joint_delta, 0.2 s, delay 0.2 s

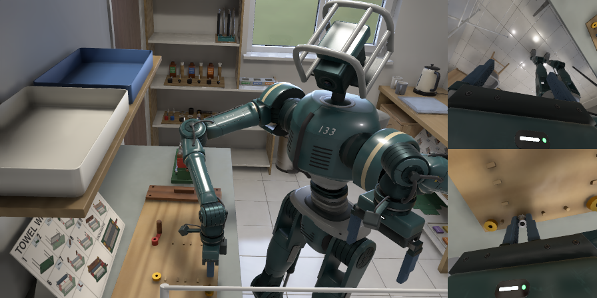R joints 79 14 -109 88 -101 68 110, 427 -20 33, 0 0 -100, -55 -84 0, 16. L joints 19 104 6 121 115 -104 33, 298 388 370, 0 0 -100, 0 -100 0, 110. Torso joints 486. Base. Camera 864 690 887, -48 -74 -47, -85 53 4

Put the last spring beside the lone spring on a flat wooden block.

R573583534628539557521484 L499501501500501501500500
